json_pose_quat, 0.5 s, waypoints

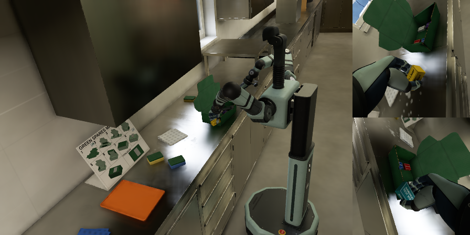R 386 -182 1033, 0 0 -100, 81 59 0, 31, tips 13 17 104, 17 61 105, 3 61 105, -11 60 102. L 384 186 1031, -1 1 -100, -82 57 1, 23, tips 13 -21 104, 17 -58 105, 4 -57 106, -11 -56 102. Base. Camera -474 1539 1975, 58 -66 -48, -79 -60 -14
{"right": {"position": [0.386, -0.182, 1.033], "rotation": [0.000, 0.453, 0.891, 0.000], "gripper": 0.031, "thumb": [0.013, 0.017, 0.104], "index": [0.017, 0.061, 0.105], "middle": [0.003, 0.061, 0.105], "ring": [-0.011, 0.060, 0.102]}, "left": {"position": [0.384, 0.186, 1.031], "rotation": [0.001, 0.462, -0.887, -0.006], "gripper": 0.023, "thumb": [0.013, -0.021, 0.104], "index": [0.017, -0.058, 0.105], "middle": [0.004, -0.057, 0.106], "ring": [-0.011, -0.056, 0.102]}, "base": [0.000, 0.000, 0.000]}

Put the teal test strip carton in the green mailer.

{"right": {"position": [0.386, -0.181, 1.033], "rotation": [0.001, 0.453, 0.891, -0.001], "gripper": 0.016, "thumb": [0.013, 0.029, 0.102], "index": [0.017, 0.055, 0.104], "middle": [0.003, 0.056, 0.103], "ring": [-0.010, 0.058, 0.102]}, "left": {"position": [0.384, 0.187, 1.031], "rotation": [0.001, 0.462, -0.887, -0.005], "gripper": 0.008, "thumb": [0.012, -0.033, 0.101], "index": [0.018, -0.053, 0.104], "middle": [0.004, -0.052, 0.104], "ring": [-0.010, -0.054, 0.102]}, "base": [-0.014, -0.073, -0.059]}
